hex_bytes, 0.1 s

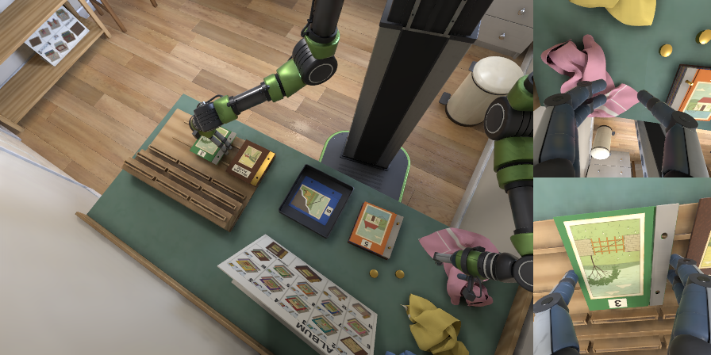R -321 967 520, 1 100 0, 86 -1 -51, 124, tips 0 -71 145, 12 70 146, -12 70 147. L 403 896 54, 0 100 0, -90 0 44, 42, tips 0 30 146, 12 -30 147, -12 -29 147. Base. Camera 1011, -11 93 35, 99 12 0

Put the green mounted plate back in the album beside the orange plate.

8028357C1800800800223800800800800800800800800800800800800800800800AA2800800800800800800800800800800800800
